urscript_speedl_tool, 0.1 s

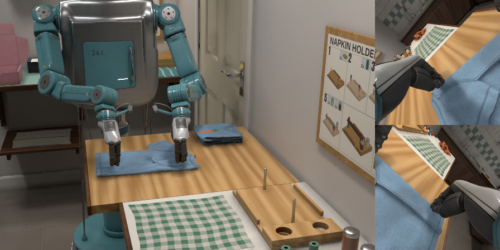R -241 640 1461, 0 100 -1, 23 -1 -97, 0, tips 14 45 122, 21 49 125, 5 47 124. L -31 643 1491, 0 100 0, -14 0 99, 0, tips 13 -48 123, 22 -48 125, 3 -47 126. Base. Camera 684, 0 33 94, 100 1 0

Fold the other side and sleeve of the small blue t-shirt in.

speedl(in_tool([0.000, 0.001, -0.111, 0.00, 0.00, 0.00]), a=5) # right
rq_move(254) # right
set_thumb([0.000, 0.000, 0.000]) # right
set_index([0.000, 0.000, 0.000]) # right
set_middle([0.000, 0.000, 0.000]) # right
speedl(in_tool([0.000, 0.003, -0.102, 0.00, 0.00, 0.00]), a=5) # left
rq_move(255) # left
set_thumb([0.000, 0.000, 0.000]) # left
set_index([0.000, 0.000, 0.000]) # left
set_middle([0.000, 0.000, 0.000]) # left
set_base([0.000, 0.000, 0.00])
